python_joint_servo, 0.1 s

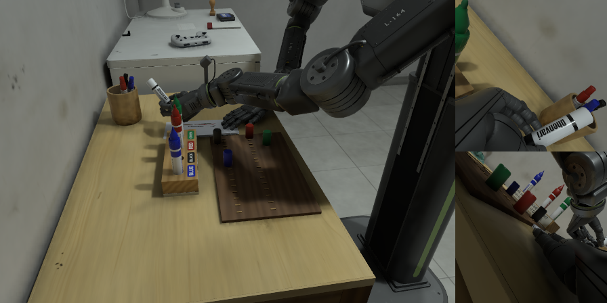R joints 12 55 -74 106 -57 -29 104, 370 -151 706, 35 21 -91, 79 45 41, 25, tips 46 87 63, 23 121 81, 4 129 86, -15 122 82, -34 103 72. L joints 44 -2 -81 61 155 44 5, 589 -166 825, 52 -82 -23, -73 -57 38, 15, tips 12 -23 104, 20 -51 105, 5 -52 105, -9 -36 47, -18 -35 43. Torso joints 737. Base. Camera 555 682 1195, -13 -83 -54, -99 16 -1
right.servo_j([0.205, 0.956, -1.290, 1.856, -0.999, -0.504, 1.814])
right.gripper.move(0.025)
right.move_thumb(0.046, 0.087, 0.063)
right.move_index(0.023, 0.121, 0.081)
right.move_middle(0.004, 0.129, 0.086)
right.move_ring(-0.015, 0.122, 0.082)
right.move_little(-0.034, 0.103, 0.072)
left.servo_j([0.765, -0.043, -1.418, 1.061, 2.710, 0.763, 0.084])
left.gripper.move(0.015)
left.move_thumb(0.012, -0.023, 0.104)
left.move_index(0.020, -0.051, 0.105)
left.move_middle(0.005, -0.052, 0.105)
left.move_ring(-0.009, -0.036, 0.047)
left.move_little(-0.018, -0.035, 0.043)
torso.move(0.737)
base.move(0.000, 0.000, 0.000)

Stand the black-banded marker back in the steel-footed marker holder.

right.servo_j([0.207, 0.956, -1.292, 1.855, -0.992, -0.503, 1.810])
right.gripper.move(0.024)
right.move_index(0.023, 0.121, 0.082)
right.move_middle(0.004, 0.127, 0.088)
right.move_ring(-0.015, 0.121, 0.082)
left.servo_j([0.765, -0.044, -1.418, 1.060, 2.709, 0.762, 0.085])
left.gripper.move(0.000)
left.move_thumb(0.014, -0.040, 0.098)
left.move_index(0.018, -0.041, 0.101)
left.move_middle(0.005, -0.045, 0.103)
left.move_ring(-0.009, -0.035, 0.047)
left.move_little(-0.018, -0.035, 0.042)
